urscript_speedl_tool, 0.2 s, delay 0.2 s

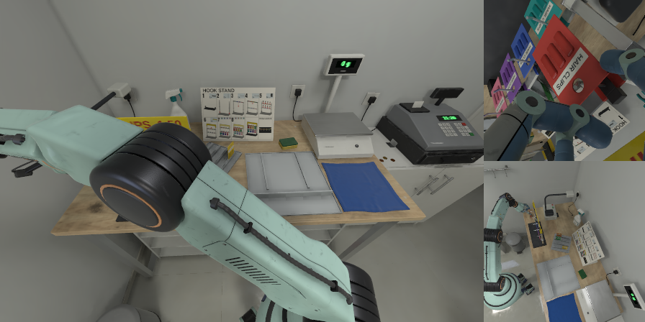R -441 385 378, -4 84 54, -6 -54 84, 59, tips 0 29 103, 37 21 147, -36 21 147. Base. Camera 678, 0 71 71, 100 0 0

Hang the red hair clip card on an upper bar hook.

speedl(in_tool([0.000, 0.047, 0.038, 0.00, 0.00, 0.00]), a=5)
rq_move(176)
set_thumb([0.000, 0.000, 0.000])
set_index([0.000, 0.000, 0.000])
set_middle([0.000, 0.000, 0.000])
set_base([0.000, 0.000, 0.00])
